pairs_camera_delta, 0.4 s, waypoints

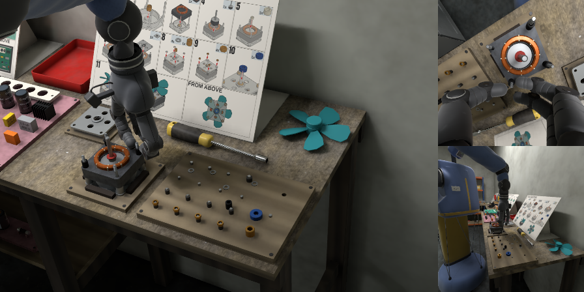R -145 3 1179, 7 79 61, -50 -50 71, 12, tips 0 -18 159, 15 17 161, -15 15 160. Camera 766, -7 -78 -62

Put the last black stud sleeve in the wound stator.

position x=+3 y=-21 z=-22 grip=+1 thumb thumb_x=+0 thumb_y=-1 thumb_z=+0 index index_x=+0 index_y=+1 index_z=+0 middle middle_x=+0 middle_y=+2 middle_z=+0
